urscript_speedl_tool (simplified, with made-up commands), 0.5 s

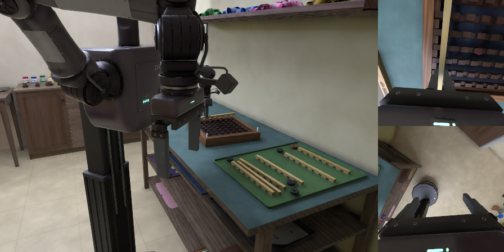R -16 219 446, 0 100 0, -44 0 -90, 110. L 110 516 1649, 4 100 2, 30 0 -95, 12. Base. Camera 608, 0 34 94, 100 0 0

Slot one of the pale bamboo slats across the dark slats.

right: speedl(in_tool([0.000, 0.000, 0.000, 0.00, 0.00, 0.00]), a=5)
right: rq_move(0)
left: speedl(in_tool([-0.002, 0.005, 0.025, 0.00, 0.00, -0.02]), a=5)
left: rq_move(255)
set_base([0.000, 0.000, 0.000])
